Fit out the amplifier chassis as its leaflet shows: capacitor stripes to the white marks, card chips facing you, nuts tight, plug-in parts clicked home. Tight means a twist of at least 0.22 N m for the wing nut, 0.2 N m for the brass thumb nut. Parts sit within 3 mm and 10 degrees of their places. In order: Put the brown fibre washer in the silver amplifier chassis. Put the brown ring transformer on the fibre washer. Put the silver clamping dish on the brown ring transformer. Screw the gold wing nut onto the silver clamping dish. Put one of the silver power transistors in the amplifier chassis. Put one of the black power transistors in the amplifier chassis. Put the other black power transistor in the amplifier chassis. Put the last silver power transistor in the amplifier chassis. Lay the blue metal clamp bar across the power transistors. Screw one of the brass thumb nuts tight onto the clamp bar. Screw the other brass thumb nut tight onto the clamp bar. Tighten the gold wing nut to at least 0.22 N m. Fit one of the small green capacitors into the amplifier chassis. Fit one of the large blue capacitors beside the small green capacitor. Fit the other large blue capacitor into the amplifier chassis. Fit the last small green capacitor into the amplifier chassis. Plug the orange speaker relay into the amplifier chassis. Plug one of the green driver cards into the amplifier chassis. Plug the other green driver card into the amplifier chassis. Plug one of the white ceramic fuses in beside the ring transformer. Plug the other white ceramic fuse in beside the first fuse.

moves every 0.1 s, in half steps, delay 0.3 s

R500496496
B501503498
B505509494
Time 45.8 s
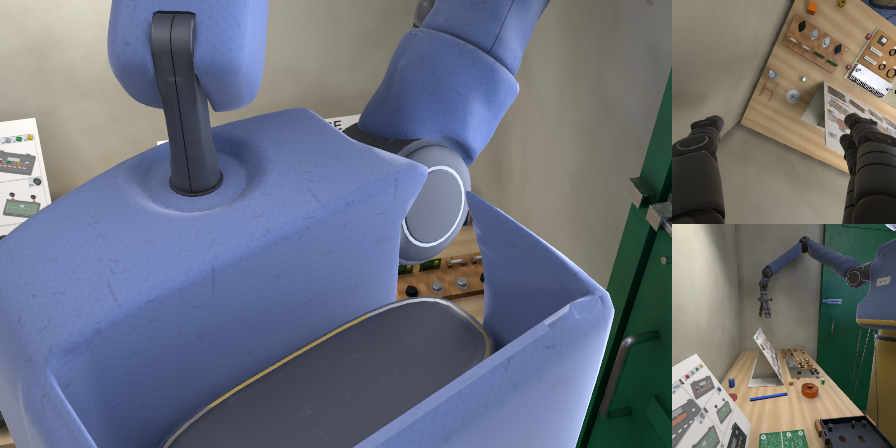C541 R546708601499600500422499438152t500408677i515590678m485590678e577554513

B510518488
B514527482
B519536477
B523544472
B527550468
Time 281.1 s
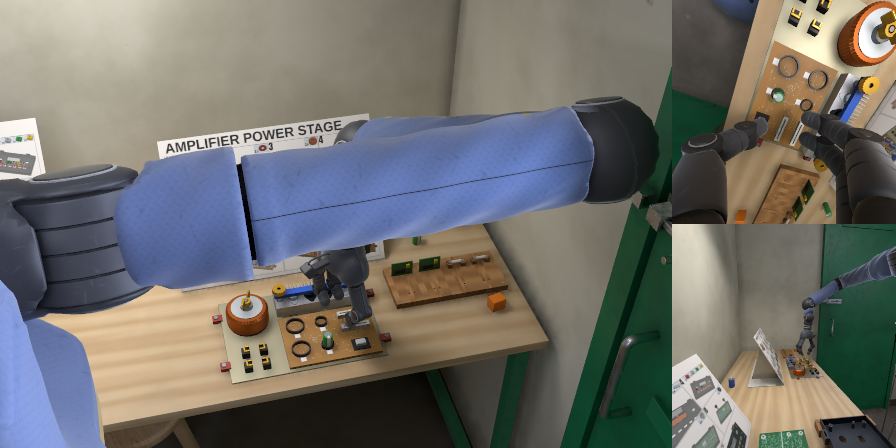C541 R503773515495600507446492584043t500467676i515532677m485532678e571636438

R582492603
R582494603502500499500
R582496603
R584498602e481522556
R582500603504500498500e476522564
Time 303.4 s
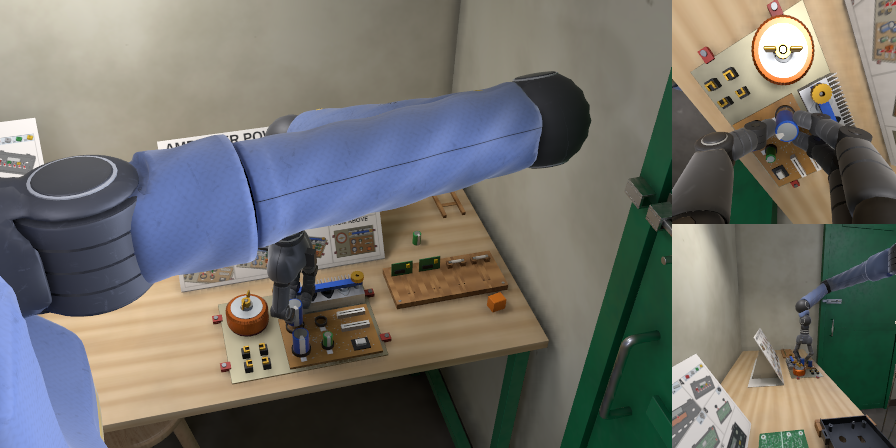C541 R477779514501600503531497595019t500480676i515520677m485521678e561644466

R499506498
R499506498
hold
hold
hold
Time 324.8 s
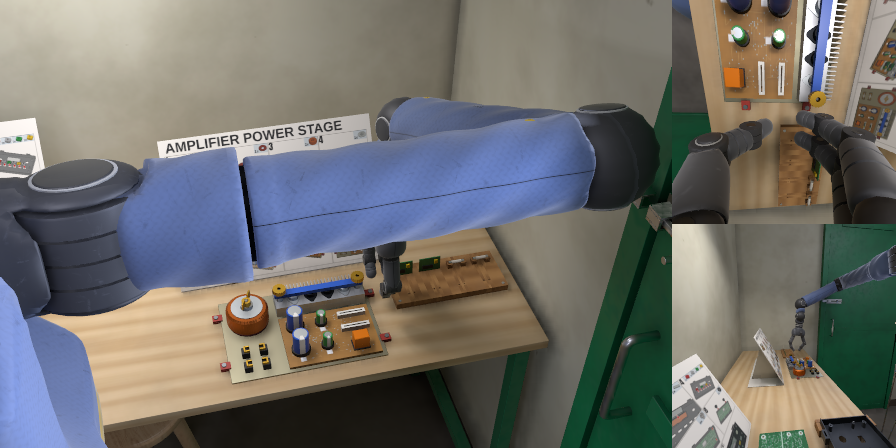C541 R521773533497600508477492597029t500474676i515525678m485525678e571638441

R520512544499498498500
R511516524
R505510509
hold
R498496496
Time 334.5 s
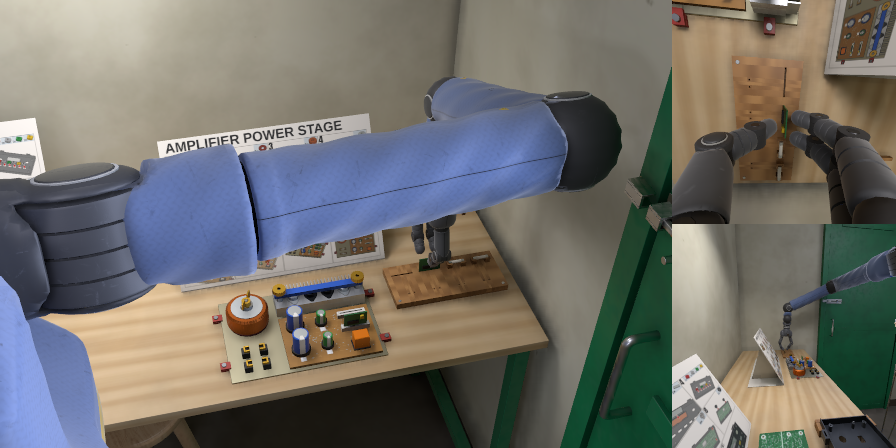C541 R543781554498600507475493597017t500479676i515519678m485519678e567643453

R497508499
R497502499
hold
hold
R498496496
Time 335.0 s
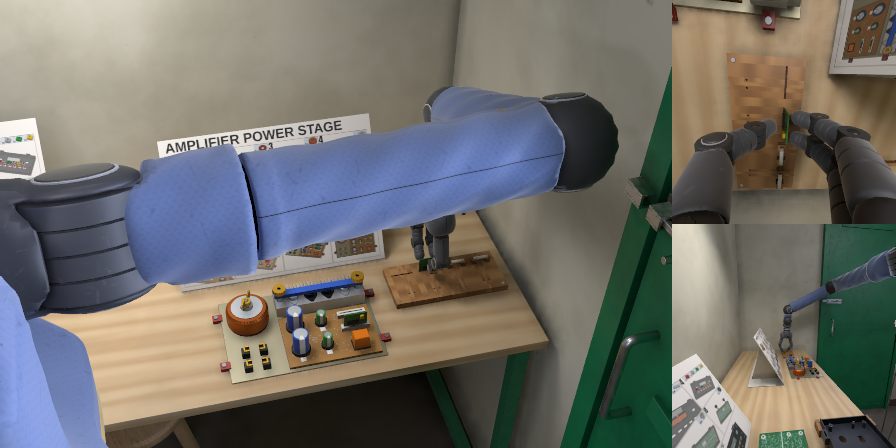C541 R543785553498600507476493597018t500479676i515519678m485519678e566644454

hold
R499498498500502500500t500504500i500496500m500496500
hold
R498496496500502500500t500504500i500496500m500496500
Rt500504500i500496500m500495500
Rt500504500i500496500
R497496499t500504500i500496500m500495500
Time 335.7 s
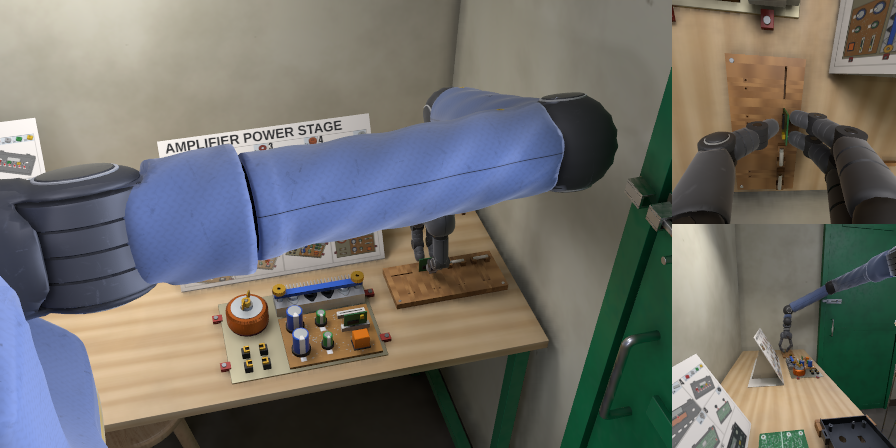C541 R543785553498600507477493597010t500483676i515516678m485516678e566644454

Rt500504500i500496500m500495500
Rt500504500i500496500m500495500
R499490498t500502500i500496500m500499500
R498482496500498500500t500503499i500498499m500497499
R498474496t500510495i500494497m500492496
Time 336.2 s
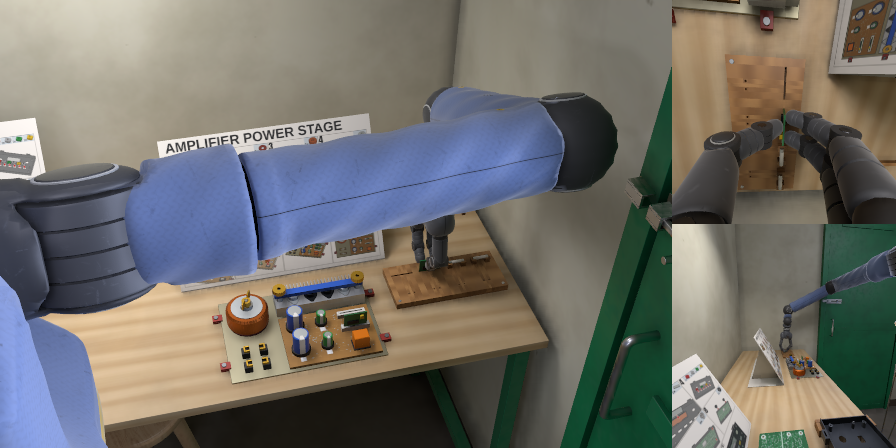C541 R543785553498600507477493597000t500488677i515510678m485510678e566644454

R499468498t500516492i500490495m500487494
R492468489t500516492i500489495m500487494
R476472470t500516492i500488494
R453476453i500488495
R433478441
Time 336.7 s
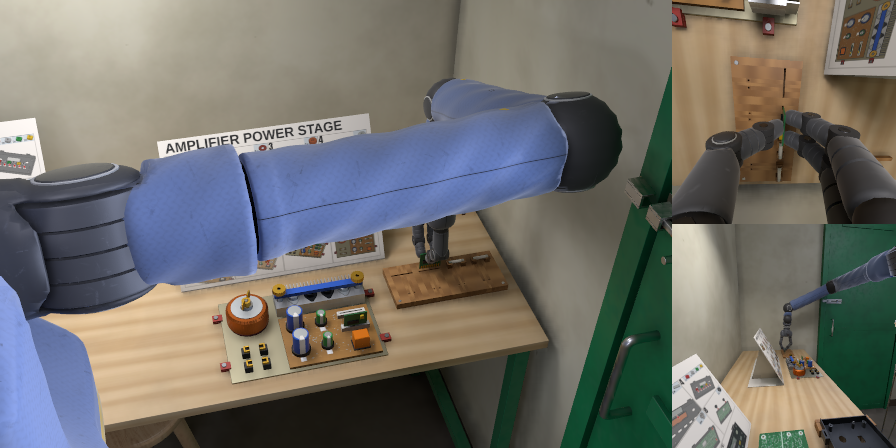C541 R543779553498600507476493597000t500490676i515509677m485509678e567643452

R417482432
R408486427
R405494427
R409500429
R417504436
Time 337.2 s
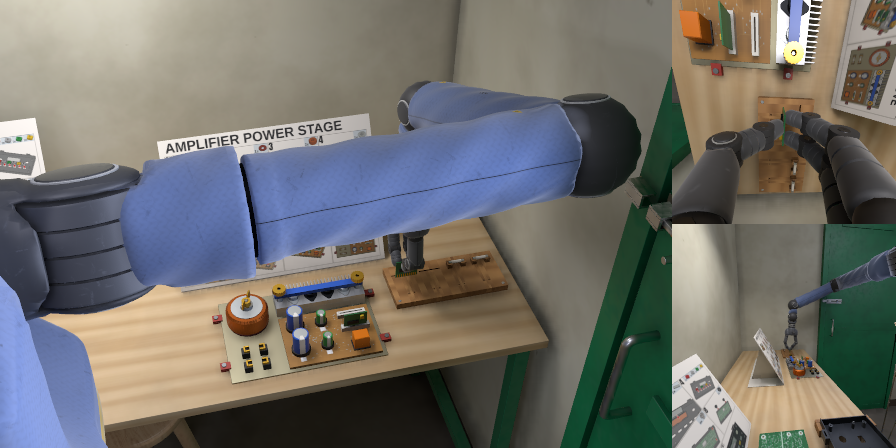C541 R525775538498600507476493597000t500490676i515509677m485509678e570639444

R427508451
R445516466
R463520482
R480516493
hold
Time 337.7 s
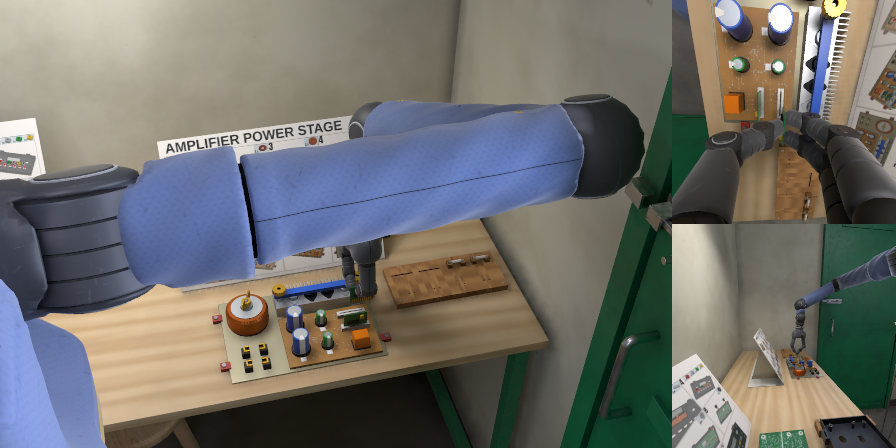C541 R505777524498600507476493597000t500490676i515509677m485509678e569639445

hold
hold
hold
R499502498502496499500t500518491i500486494m500485493
R499506498t500521489i500484492m500483492
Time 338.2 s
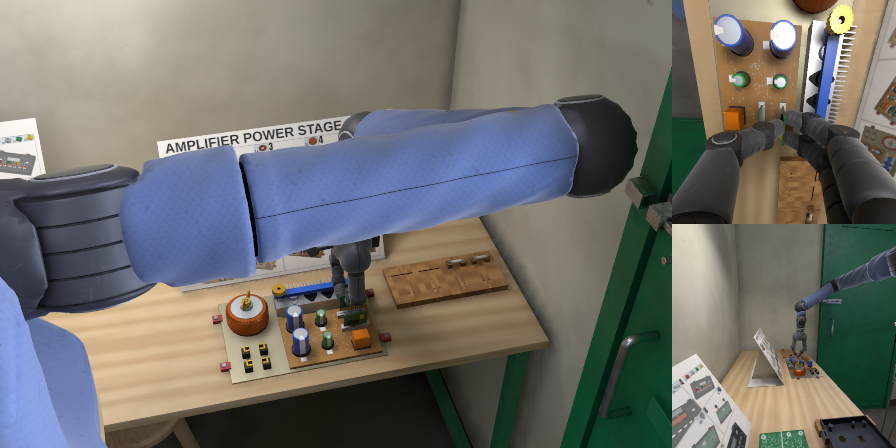C541 R503779523498600506476493597000t500490676i515509677m485509678e569640447

R498510496
R496508497500498500500
R499508498m500482492
R499506498
hold
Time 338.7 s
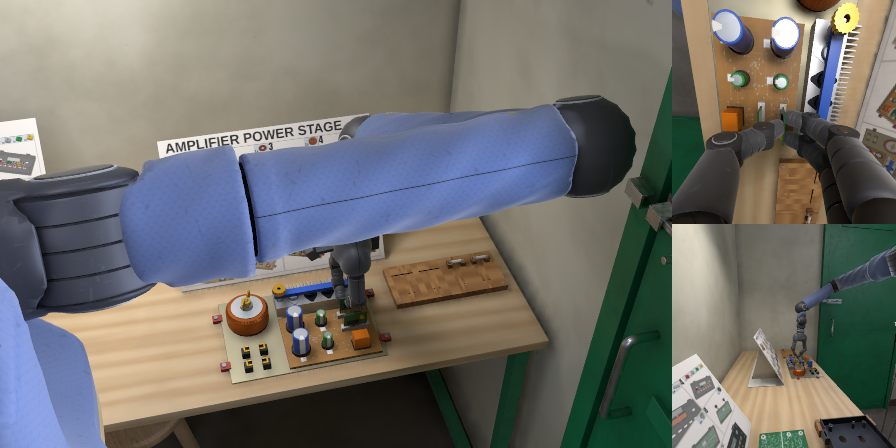C541 R503782523498600507474493596000t500490676i515509677m485508677e569641447

hold
hold
R498506496
R498510496
R499514498
R499514498
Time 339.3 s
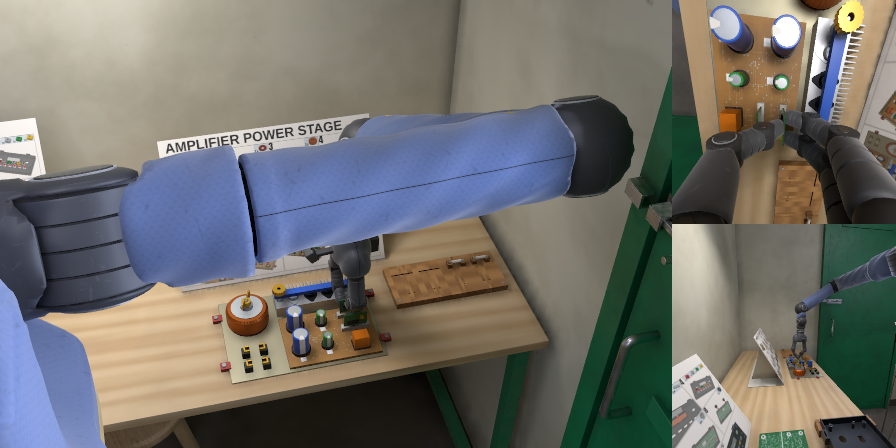C541 R503783523498600507473493596000t500490675i515509677m485508677e568641448

R499510498
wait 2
R498504496
R498500496
R498496496
R498494496
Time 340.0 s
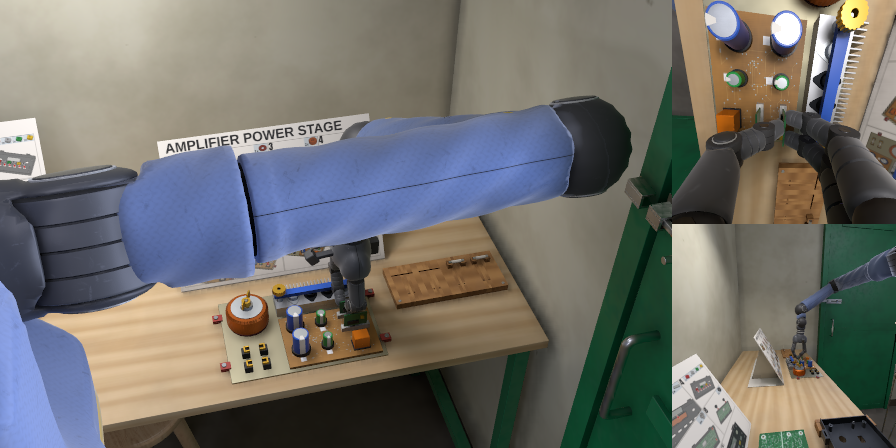C541 R503784523498600507474493596000t500490675i515509677m485508677e568642448

R498494496
hold
hold
Rt500511495i500491497m500491496
R499494498500498500500t500501500i500499500m500499500
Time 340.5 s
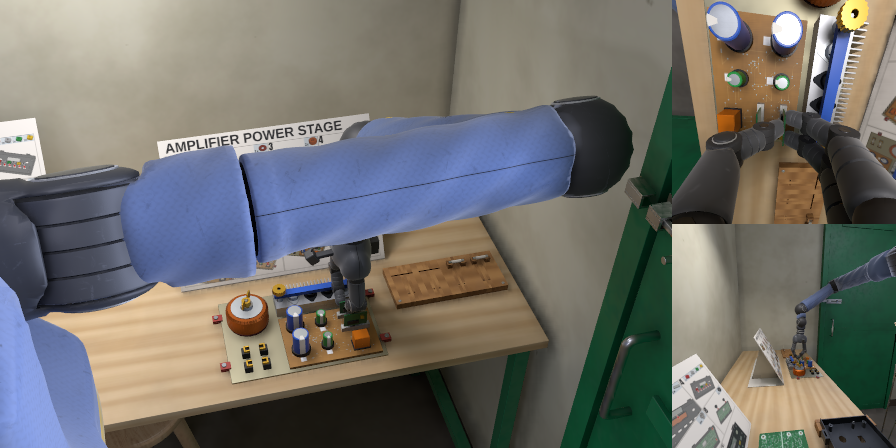C541 R503784523498600507474493596000t500490675i515509677m485508678e568642448

Rt500499500i500501500m500501500
R499494498t500499500m500501500
R498486496t500500499i500500499
R498474496500502500500
R499460498495502498500
R497452499491502496500m500501500
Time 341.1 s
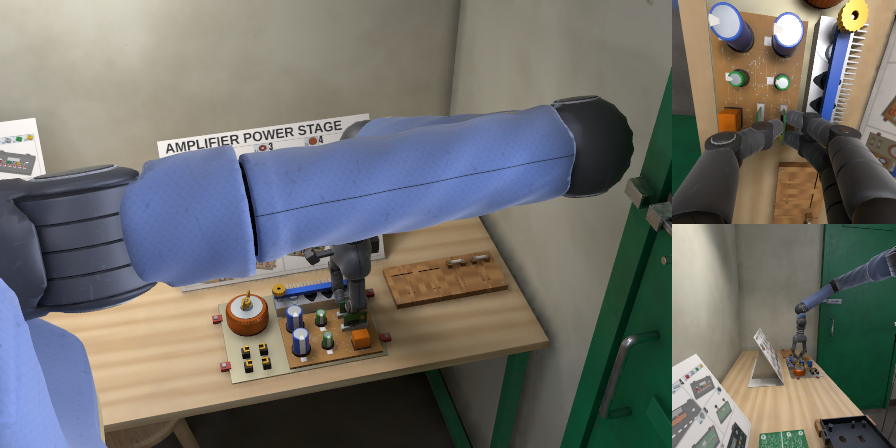C541 R503783523498600507473493596000t500488676i515511678m485510678e569641448

R496456500489500497500t500499501i500501501m500502500
R497466499492500498500
R499480498495500498500t500498501i500502501
Rm500501500
R498496496
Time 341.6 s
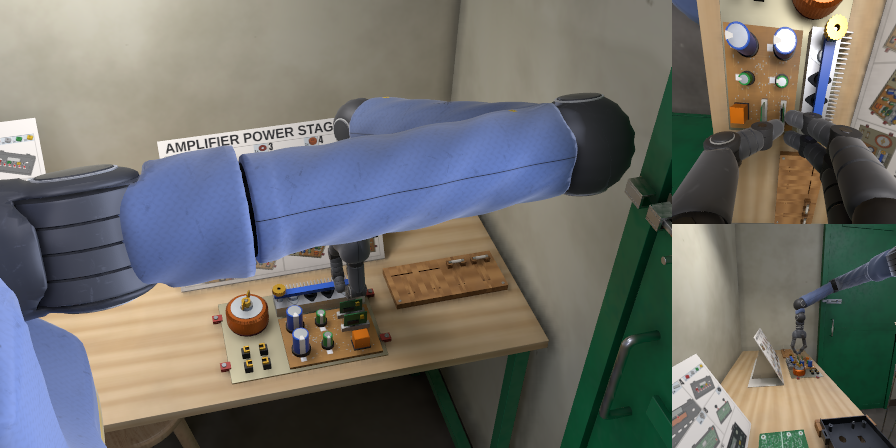C541 R503774523499600502474498596001t500488676i515511677m485511678e568641448

hold
Rt500499500i500501500m500501500
Rt500489504i500511504m500511504
Rt500468508i500536508m500536508
Rt500442505i500557504m500557504
Rt500439498i500556499m500556499
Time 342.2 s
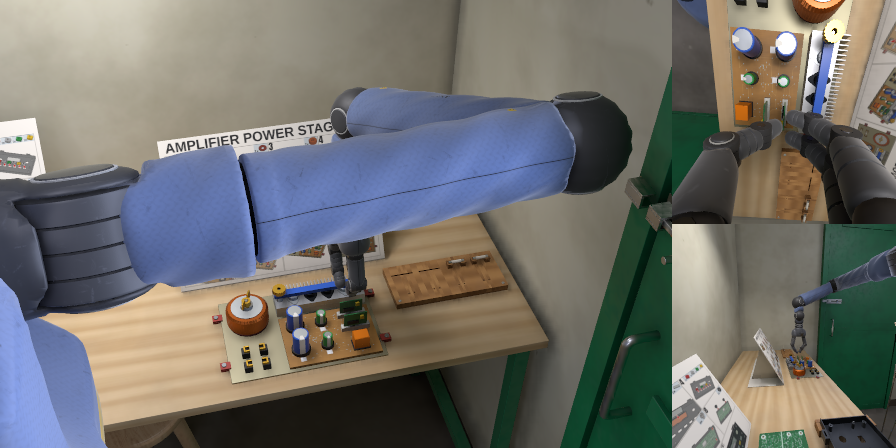C541 R503772523500600500474500596005t500486677i515513678m485513678e568641449

Rt500454492i500546492m500546492
Rt500476493m500526493
Rt500490496
hold
Rt500503499i500497499m500497499
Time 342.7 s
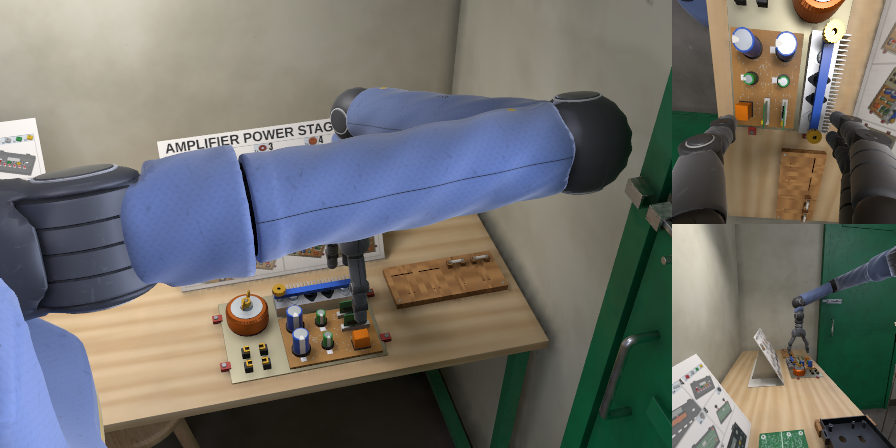C541 R503772523500600500474500596147t500414679i515583681m485583681e568641449

R499490498t500512500i500488500m500488500
R499486498t500512500i500488500m500488500
R506486503t500510500i500489500m500489500
R516490507t500507500i500489500m500489500
R526494513t500506500i500489500m500489500
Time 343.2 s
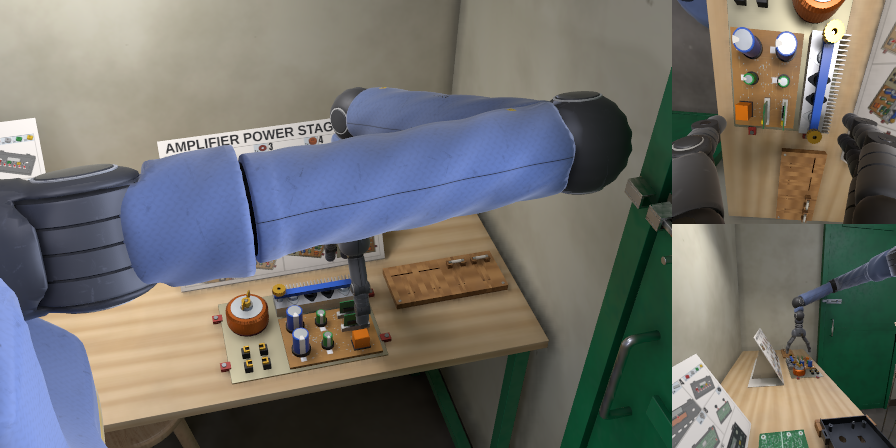C541 R503771523500600500474500596142t500417677i515582678m485581679e568641448

R530498518t500506500i500489500m500489500
R537502521t500506500i500489500m500489500
R540502524t500507500i500489500m500489500
R545502528t500508500i500489500m500489500
R550504532500502500500t500509500i500488500m500489500
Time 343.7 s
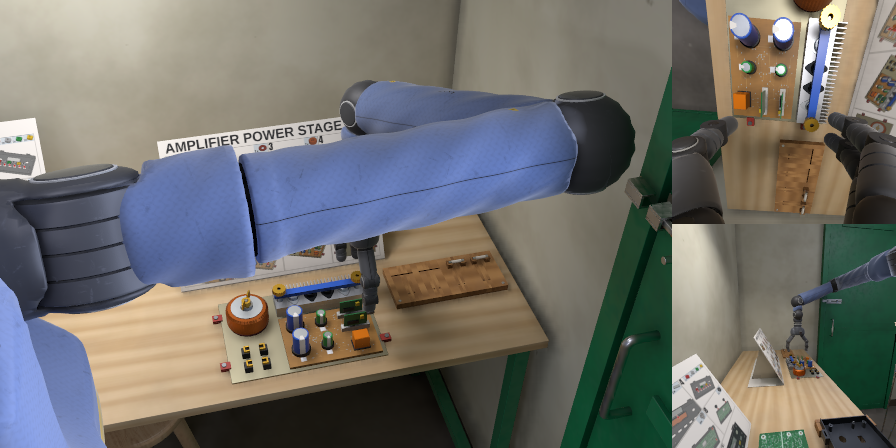C541 R509770527500600500474500596114t500429677i515565678m485565678e569640448

R552506533t500509499i500488497m500489497
R554506532t500509500i500488492m500488492
R554504532t500509499i500488485m500488486
R555504534t500509500i500488485m500488485
R555506534t500511493i500490490m500489490
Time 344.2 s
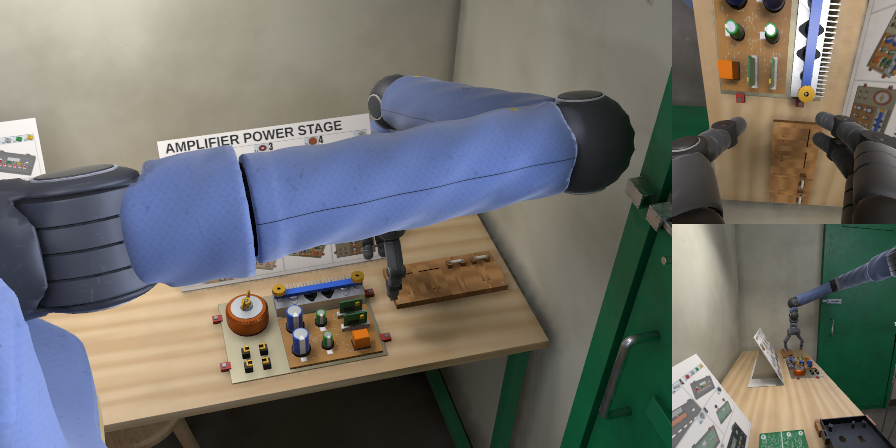C541 R523773536499600499474501597080t500442677i515544675m485545675e568640448

R554508532t500512488i500490496m500490495
R554508532t500512485i500490499m500491499
R554508532502502499500t500512488i500488500m500487500
R554508532t500509493i500488500m500488500
R551508531t500507498i500495500m500494500
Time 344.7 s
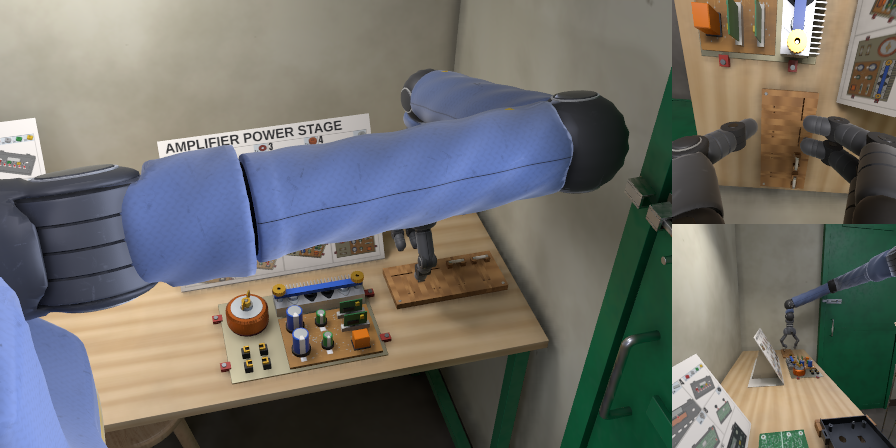C541 R537775544499600499474501597048t500459668i515528660m485529660e567642451

R548508529t500505500i500495500m500495500
R540510524t500505500m500497500
R536510519t500509500
R530510518t500503499m500499499
R524512514t500503499i500497499m500498499
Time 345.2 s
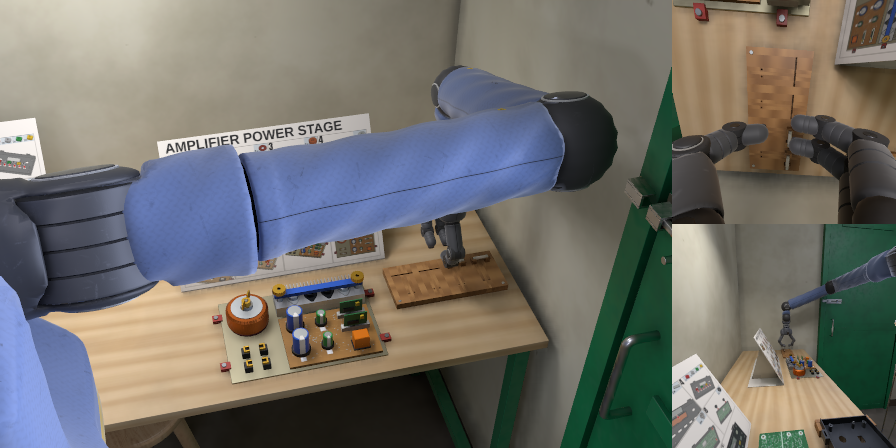C541 R550779553499600499475500597023t500471659i515516660m485516661e565645456

R516514509t500504500i500500499m500500499
R508512502t500506501m500500501
R502508499t500506500i500501500m500501500e494506517
R499504498t500502499i500499500m500499500
Rt500503498i500497499m500497498
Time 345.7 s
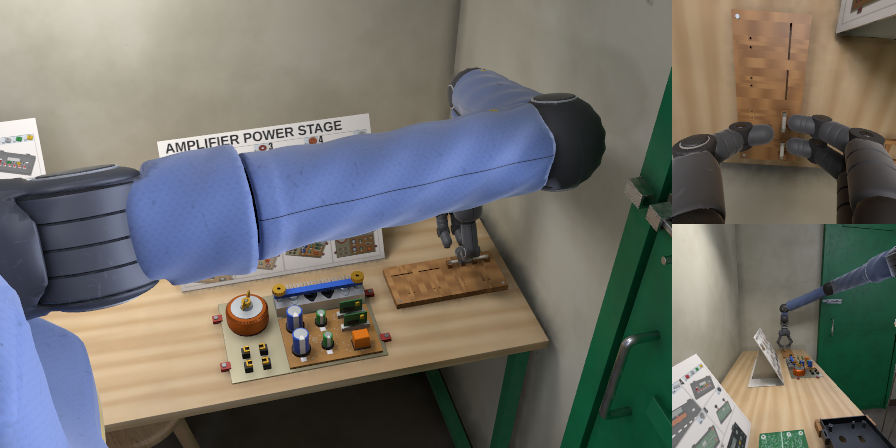C541 R557783557499600499475500597013t500479658i515514660m485514660e564648459

Rt500501500i500499500m500499500
Rt500501501i500501501m500501501
R498498496t500502501i500500501m500500501
R498508496t500501500i500499500m500499500
R498518496t500502500i500499500m500499500
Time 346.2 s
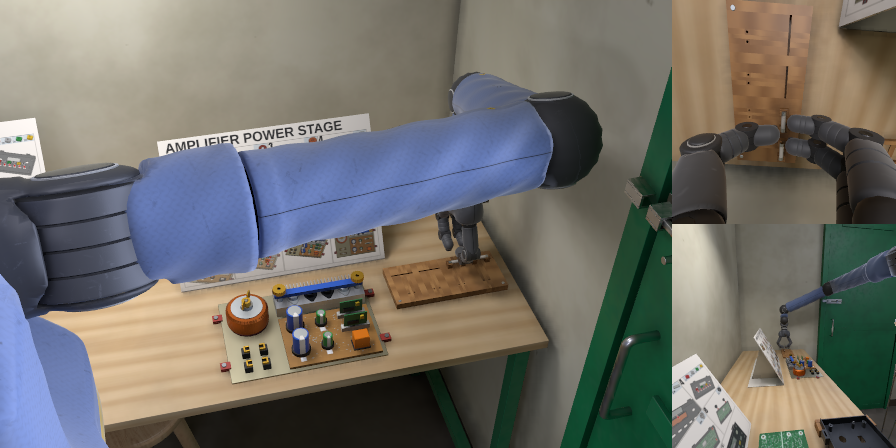C541 R558784557500600500475500597007t500484658i515513660m485513660e563647460

R496522497t500502499i500498499m500498499
R496518497500502500500t500501500i500500501m500499500
R499512498i500500501m500500501
R499508498500500500500m500501500
hold
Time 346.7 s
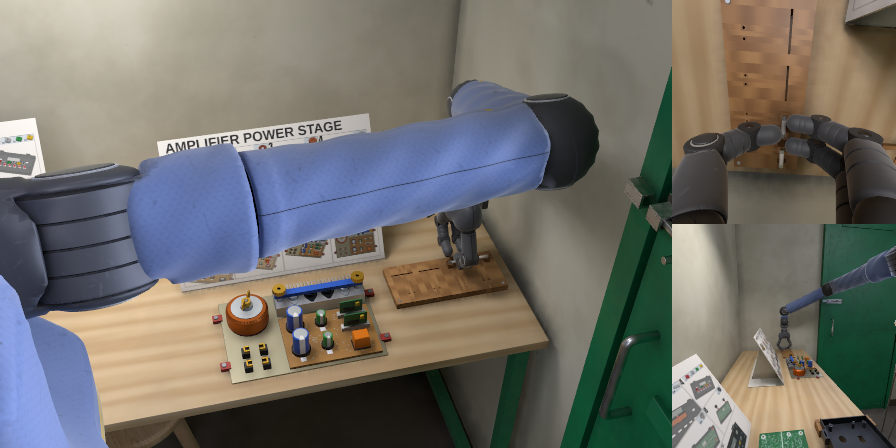C541 R557789557499600499476500597003t500486658i515512660m485512660e563649461

hold
Ri500500499
hold
R499498498t500504500i500495499m500496500
R499498498500502500500t500505500i500495500
Rm500496500
Rt500500499i500500499m500501500
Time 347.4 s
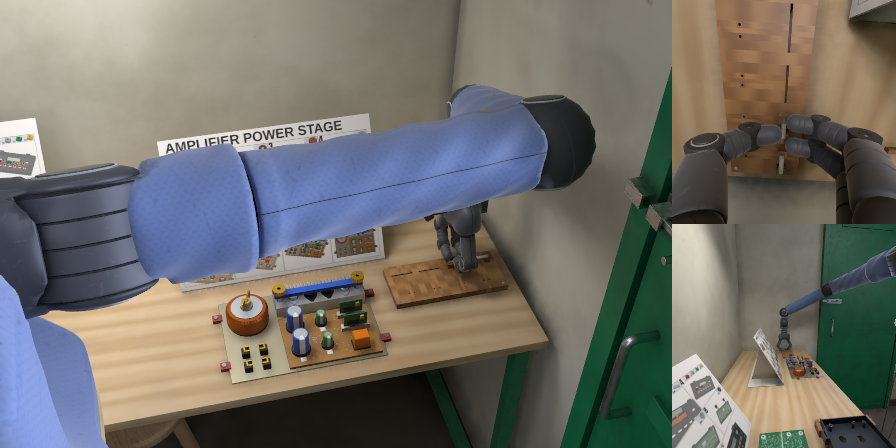C541 R557790557499600499476501597004t500486658i515512660m485513660e562650462

Rt500502498i500499499m500499499
Rt500504496i500497498m500498498
Rm500498499
hold
Rt500504498
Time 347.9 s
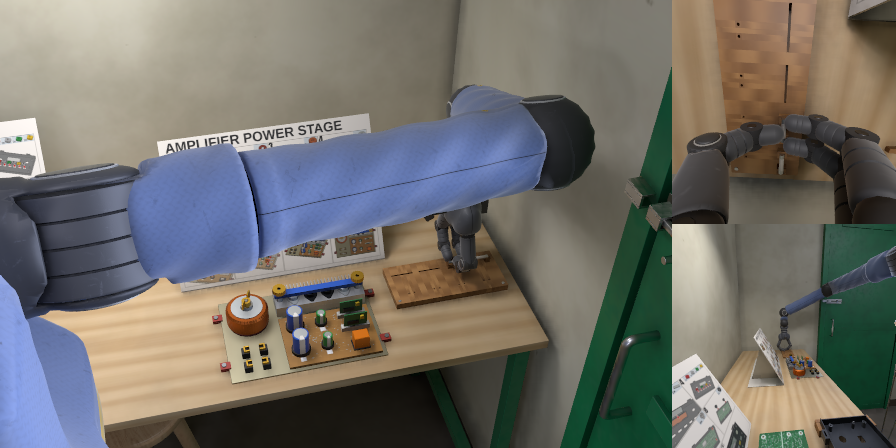C541 R557791557499600499476501597000t500488659i515510660m485510660e562650462

hold
hold
R493482492
R483470486
R459466475503500501500
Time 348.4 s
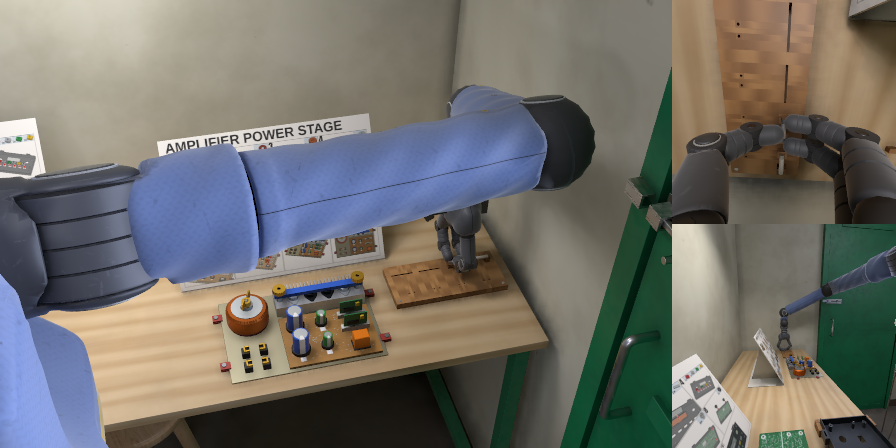C541 R557791557499600499476501597000t500488659i515510660m485510660e562650462

R433472461504500500500
R414474447504500500500
R396476439505500502500
R388478434506500503500
R385478431506500503500
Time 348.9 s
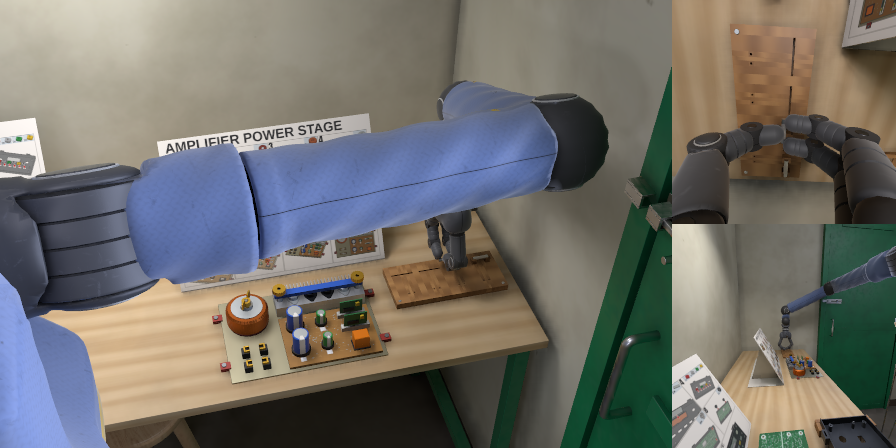C541 R548785551500600501477499597000t500488659i515510660m485510659e566645454

R386480430505500504500
R386482430505500504500
R386484433506500503500
R383484432505498502500
R384486429504498503500
